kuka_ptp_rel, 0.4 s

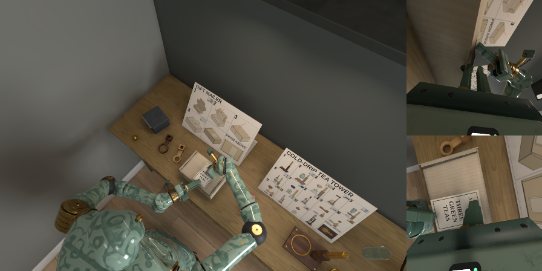R joints 93 31 -90 84 -105 73 -50, 582 -80 91, 8 42 -90, 98 -19 0, 0. L joints 43 21 -79 113 -26 -63 6, 485 -62 90, 86 -51 -9, 10 -2 99, 12. Torso joints 253. Base. Camera 221 -277 1280, 38 24 -89, 48 -88 -3

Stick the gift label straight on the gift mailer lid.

R: PTP_REL {A1 0.00, A2 -0.06, A3 0.00, A4 -0.09, A5 0.02, A6 0.02, A7 -0.05}
L: PTP_REL {A1 -3.94, A2 2.90, A3 -0.37, A4 8.12, A5 -0.15, A6 -4.40, A7 -2.15}
L: GRIP(30.2)
